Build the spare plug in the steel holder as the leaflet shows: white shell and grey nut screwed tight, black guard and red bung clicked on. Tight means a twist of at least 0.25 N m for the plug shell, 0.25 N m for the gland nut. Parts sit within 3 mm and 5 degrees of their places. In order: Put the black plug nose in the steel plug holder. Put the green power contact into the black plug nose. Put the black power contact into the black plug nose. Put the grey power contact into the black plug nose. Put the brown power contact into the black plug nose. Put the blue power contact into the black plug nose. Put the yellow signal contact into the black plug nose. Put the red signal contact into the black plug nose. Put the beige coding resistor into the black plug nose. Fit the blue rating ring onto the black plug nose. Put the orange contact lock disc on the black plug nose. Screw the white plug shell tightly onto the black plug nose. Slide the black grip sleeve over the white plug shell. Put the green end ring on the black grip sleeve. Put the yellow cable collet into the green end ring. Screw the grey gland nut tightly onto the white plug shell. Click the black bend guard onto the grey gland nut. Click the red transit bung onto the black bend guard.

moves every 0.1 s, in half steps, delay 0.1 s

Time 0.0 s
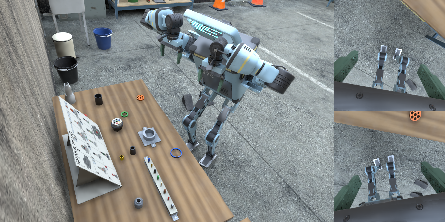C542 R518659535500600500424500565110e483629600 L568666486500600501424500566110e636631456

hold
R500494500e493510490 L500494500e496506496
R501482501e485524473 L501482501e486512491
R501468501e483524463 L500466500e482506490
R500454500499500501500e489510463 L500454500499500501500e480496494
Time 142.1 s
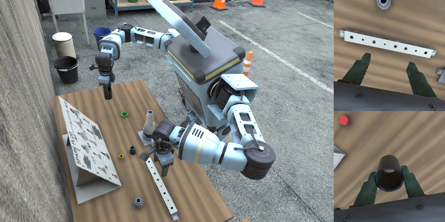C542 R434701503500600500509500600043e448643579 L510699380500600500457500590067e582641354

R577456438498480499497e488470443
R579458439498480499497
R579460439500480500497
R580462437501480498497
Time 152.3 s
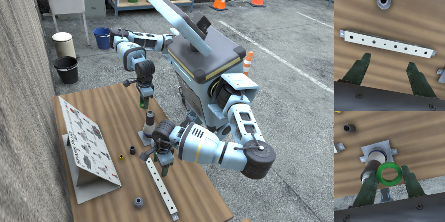C542 R488686462500600501457499590044e448631528 L510699380500600500457500590067e582640354

R527510472
R512512487
hold
hold
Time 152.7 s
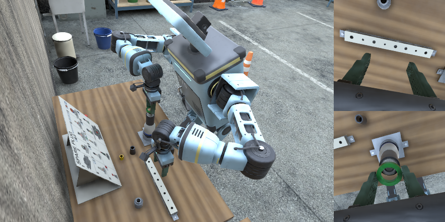C542 R496686455500600500457500591044e451631518 L510699380500600500457500590067e582640354

hold
R499508502
R499518502
R499522502
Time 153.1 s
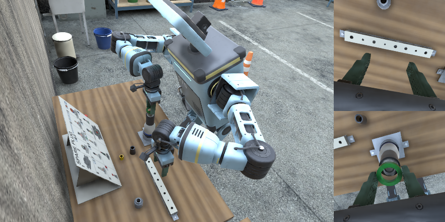C542 R496688455500600500457500590044e451631519 L510699380500600500457500590067e582640354

R500520500
R500520500
R500522500
R500514500
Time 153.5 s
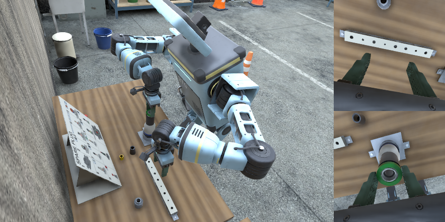C542 R495692455500600500457500590044e451634518 L510699380500600500457500590067e582640354

hold
hold
R500500500500498500508
hold
R500500500500500500500
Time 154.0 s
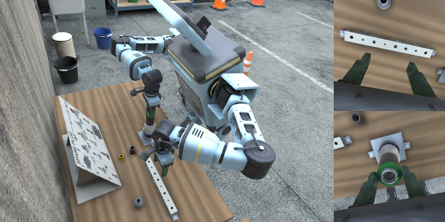C542 R495694455500600500457500590047e451635518 L510699380500600500457500590067e582640354

hold
hold
hold
R500478500e501480503 L487506512500500500497
R496456505 L469514524
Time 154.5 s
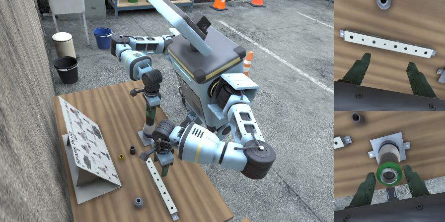C542 R496693456500600500457500590052e451635518 L509700381500600500457500590067e582640354

R478458528 L447526539500500500496
R458472556 L431534554500500500491
R441488575 L421540561
R435498586 L420540563500500500495e398508523
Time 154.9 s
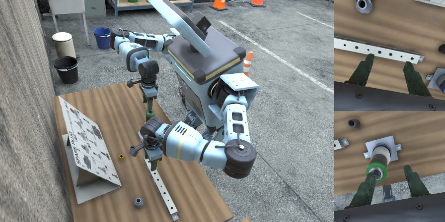C542 R489685464500600500457500590052e448630526 L497706390500600500457500590055e568641355

R434506588 L423542562e402510529
R434510588 L423544562499500502496e406516535
R434512588 L423548562
R435514586e507512611 L424550560500500500495
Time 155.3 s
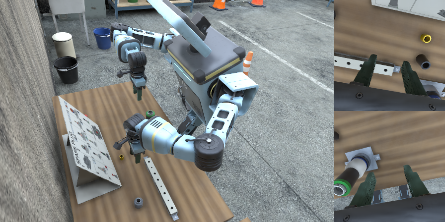C542 R475687483500600500457500590052e444633551 L480716404500600500457500590046e546644362

R435516586 L428554555
R433514585 L435556549
R435516586 L453550535
R435518586 L475538520499500502500
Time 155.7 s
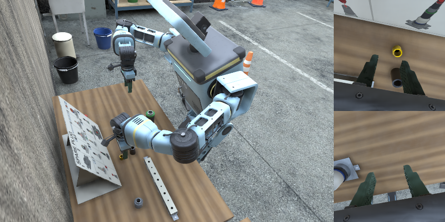C542 R460690502500600499457501590052e447637575 L465728416501600500457500590041e528651373

R435520586e540512588 L491520507
R435522586 L499506502499500502497
R436524584502502501500
R442526578
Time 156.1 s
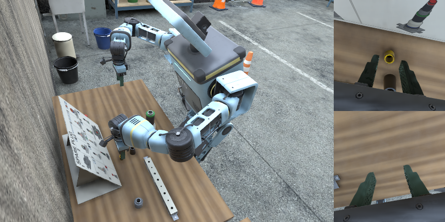C542 R446694520500600499457500590052e456641595 L463731417500600500457500590038e525654376

R454524559
R472520538
R487512516
hold
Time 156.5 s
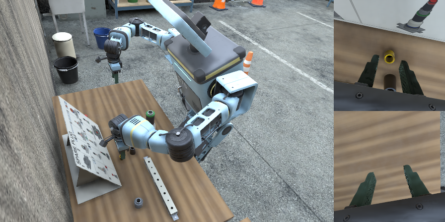C542 R437699532500600500457500590052e462644605 L463731417500600500457500590038e525654376

R500500500
hold
L500502500500500500497
L498512499
L498522499500500500497
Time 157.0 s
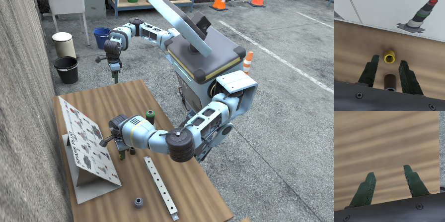C542 R437699532500600500457500590052e463644605 L463731417500600500457500590035e525654376

L498524499
L498520499500500500496
L500512500
L500504500
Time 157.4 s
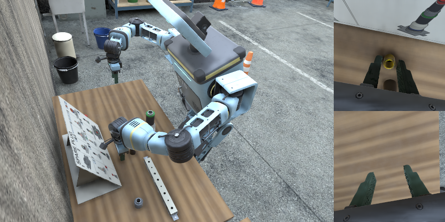C542 R437699532500600500457500591052e463644605 L463736417500600500457500590028e524657377

hold
L500500500500500500497
L500500500500500500497
L500500500500500500497
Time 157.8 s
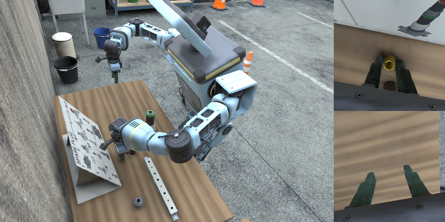C542 R437699532500600500457500591052e463644605 L463736417500600500457500590025e524657377

hold
L500500500500500500497
hold
L500500500500500500497
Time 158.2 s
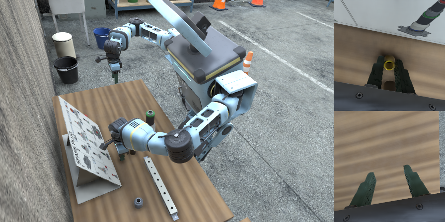C542 R437699532500600500457500591052e463644605 L463737417500600500457500590020e524657377

hold
L500500500500500500497
L500500500500500500497
L500500500500500500497
L500500500500500500497
L500500500500500500497
L500498500500500500497
L500488500500500500497
L502472501500500500497e500480496
L506444507500498500497e504464491
L512418513500498500497e507454488
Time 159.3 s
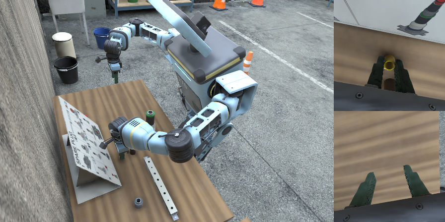C542 R437699532500600500457500591052e463644605 L463734417500600500457500590020e525656377

L524406527500500500497e509450489
R500500500 L534410540501502498497e507452492
L541414549501500498497e507456494
L546422556501500498497e503458499
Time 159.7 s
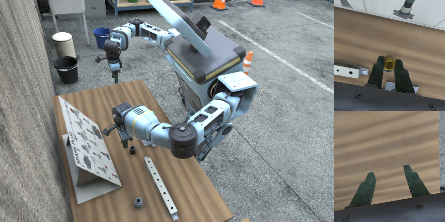C542 R437699532500600500458500591052e463644605 L468715423500600500457500590020e526645374

L551428560
L554432563
L555438568500500500500
L556442570
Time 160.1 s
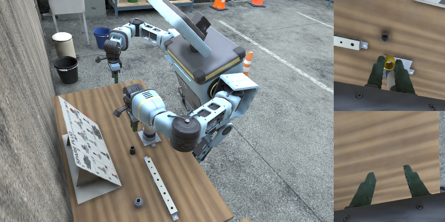C542 R437699532500600500457500591052e463644605 L479698435500600500457500590020e526636375

L560450570e484460524
L558458569
L545474555501500498497
L531490536501500498497
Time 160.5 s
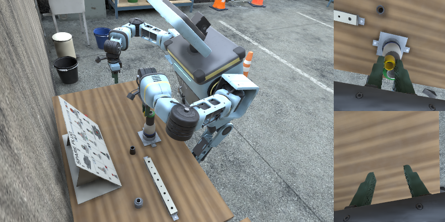C542 R437699532500600500457500591052e463644605 L491687450500600500457500590020e523628380

L515500517500500500497
L505500504502500501497
L500500500503500499497
L500500500501500498497
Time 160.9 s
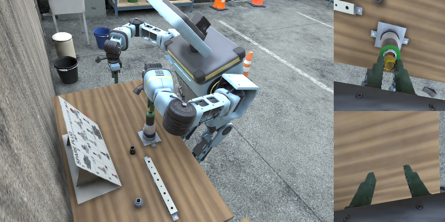C542 R437699532500600500457500591052e463644605 L496685455500600500457500590020e521627383

L500500500500500500497
L498500499500500500497
L498500499500500500497
L500502500500500500497
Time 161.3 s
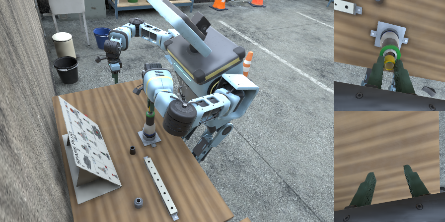C542 R437699532500600500457500591052e463644605 L495685455500600500457500590020e521627382

L500502500500500500497
L500500500500500500497
L500500500500500500497
L499504502500500500497
L499512502500500500497
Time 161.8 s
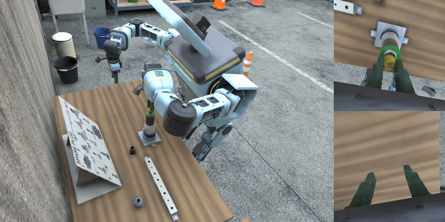C542 R437699532500600500457500591052e463644605 L495686455500600500457500590020e521627382

L499516502500500500497
L499516502500500500497
L500516500500500500497
L500516500500500500497
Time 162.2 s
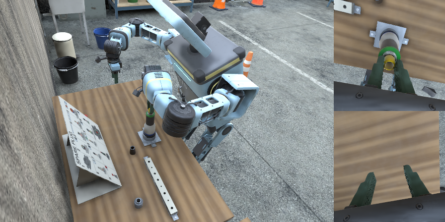C542 R437699532500600500457500591052e463644605 L495688456500600500457500590020e520629383

L500514500500500500497
L500506500500500500497
hold
hold
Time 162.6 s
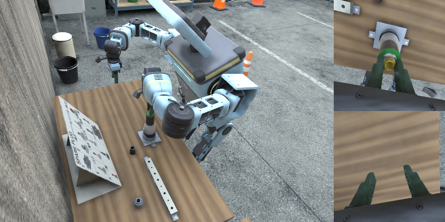C542 R437699532500600500457500591052e463644605 L495691456500600500457500590020e520630383

L500504500500500500508
hold
L500502500
hold
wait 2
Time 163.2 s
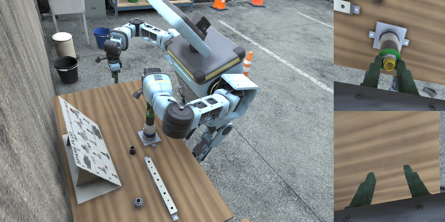C542 R437699532500600500457500591052e463644605 L495691456500600500457500590028e520630383

L500482500
L500468494500500500503
L497474464
L496492431500500500503e549496453
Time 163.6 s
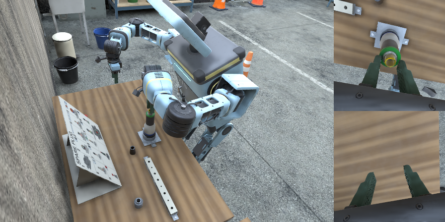C542 R437699532500600500457500591052e463644605 L495687454500600500457500590031e521629382

L495510407
L496522399500500500503
L497532397
L494532398498500499504
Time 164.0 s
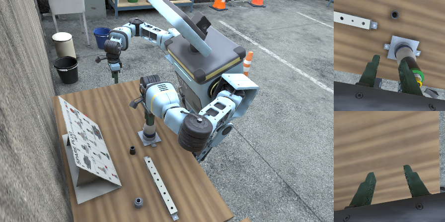C542 R437699532500600500457500591052e463644605 L494690434500600501457500590036e533631370

L493534400
L493538400
L493538400e561520471
L495540401500500500506e557520476
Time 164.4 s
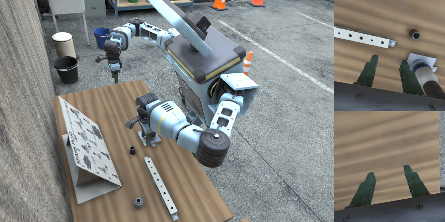C542 R437699532500600500457500591052e463644605 L493698412501600500457500590040e548638361

L494540403e548520483
L494544403499500502503e542520487
L492544402499500502500e537518489
L494548403500500500503e529520492
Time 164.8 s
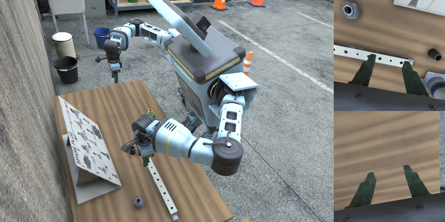C542 R437699532500600500457500590052e463644605 L491707390500600500457500590049e559642357

L493546406e521518496
L494550409497500501503e514518497
L495558412e507520499
L496558420
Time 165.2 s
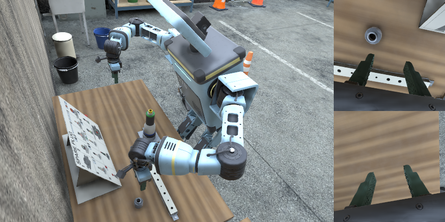C542 R437700532500600500457500591052e463644605 L490718370500600500457500590055e564646356

L497546445
L499538470500500500500
L498520488
L499506497
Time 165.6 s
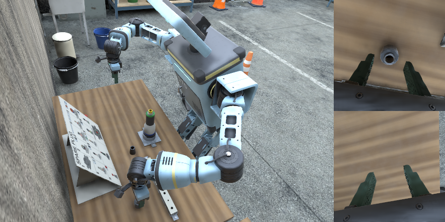C542 R437699532500600500457500591052e463644605 L490728359500600500457500590055e564651356

hold
hold
L499508502
L499518502500500500494
L501532503
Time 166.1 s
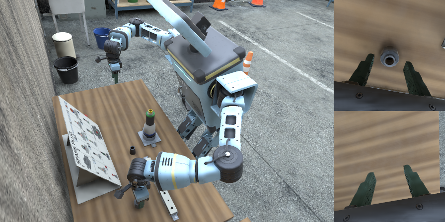C542 R437699532500600500457500591052e463644605 L489729359500600500457500590055e563651356

L503538503500500500490
L501532503
L502520501
L500510500
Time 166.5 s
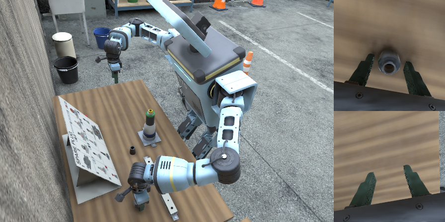C542 R437699532500600500457500591052e463644605 L490736360500600500457500590049e562654357

hold
hold
L500500500500500500460
L500500500500500500460
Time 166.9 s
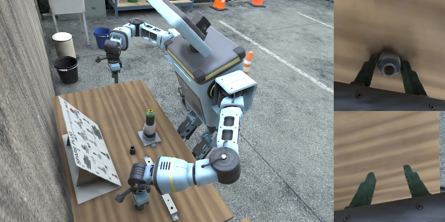C542 R437699532500600500457500591052e463644605 L490737360500600500457500590039e562655357

L500500500500500500490
L500500500500500500490
L500500500500500500490
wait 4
L500488500
L501472503500498500500
L501444520500488500500e506472496
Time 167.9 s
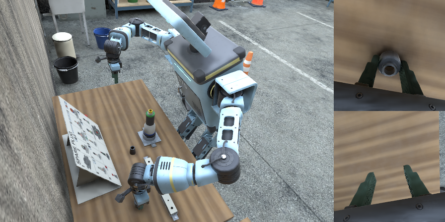C542 R437699532500600500457500591052e463644605 L490736360500600500457500590037e562654357

L502424538500478500500
L504420560500474500500
L505426578501472498500
L505434588501472498500
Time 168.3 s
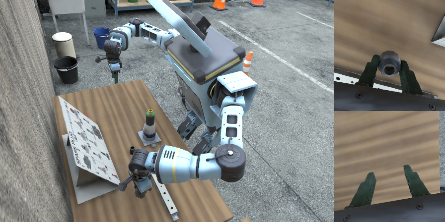C542 R437699532500600500457500591052e463644605 L490722368500600500445500584037e564648356

L505440593500472500500
L505444595502472501500e478474506
L506448597503472499500e468472509
L505452599501472498500e461476510
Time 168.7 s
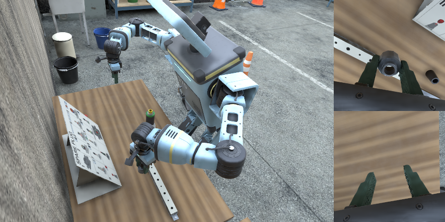C542 R437699532500600500457500591052e463644605 L491708387500600500429500570037e561643356

L505456599500472500500e453478515
L504454601502472501500
L506458602503470499500
L506460602500470500500
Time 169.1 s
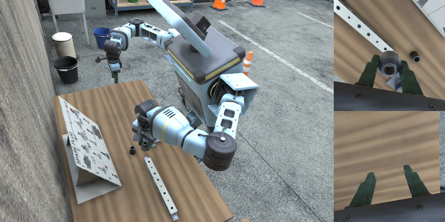C542 R437699532500600500457500591052e463644605 L493697409500600500416500554037e551638360

L505462604500472500500
L505462604502472501500e432464546
L505466604502472501500e431462554
L505468604502472501500e429466562
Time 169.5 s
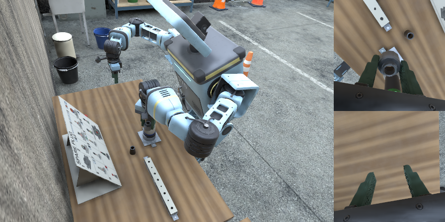C542 R437699532500600500457500591052e463644605 L494689432500600500406500534037e537632368

L505474599500472500500e434470562
L503484577501478498500e449474555
L503494551503486499500e471486534
L501498524502494501500e488494514
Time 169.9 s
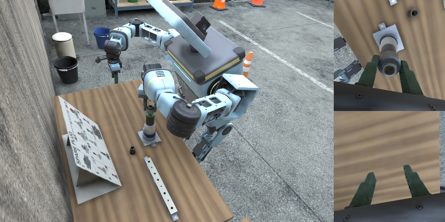C542 R437700532500600500457500591052e463644605 L495683453500600499401501515037e523625381

Le496500505
hold
hold
L501516498
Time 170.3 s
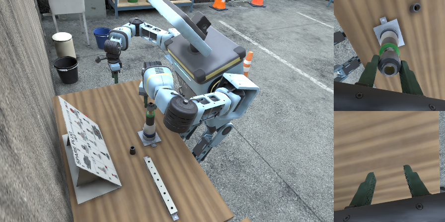C542 R437699532500600500457500591052e463644605 L495683456500600500401500513037e521624383

L500530496
L500534496
L499528497
L500518500
